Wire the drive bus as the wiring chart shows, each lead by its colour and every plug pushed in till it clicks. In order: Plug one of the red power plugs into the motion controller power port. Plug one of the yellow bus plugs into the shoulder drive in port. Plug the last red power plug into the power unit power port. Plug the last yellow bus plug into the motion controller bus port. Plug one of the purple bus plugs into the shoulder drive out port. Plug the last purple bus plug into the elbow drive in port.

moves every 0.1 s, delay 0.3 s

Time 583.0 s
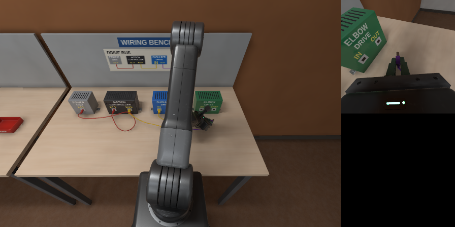C548 R564681398565559548555507417012e517553376 E500548

R504493505513490510500
R499494506512491512500
R495495507511491513500
R493495507510491514500
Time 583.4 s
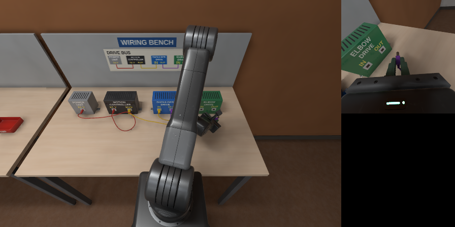C548 R569678401550553569566528430012e529556374 E500548

R492495505509491515500
R491496504508492515500
R490497503508492516500
R490497502507492516500
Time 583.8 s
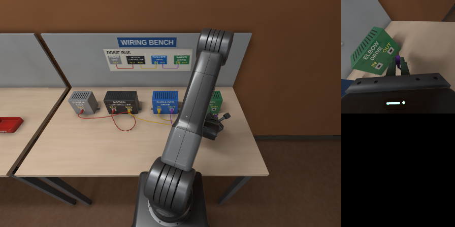C548 R567676404530549582566552445012e540557371 E500548

R490497500506492516500
R490498500506493517500
R490498500505493517500
R491498501505492517500
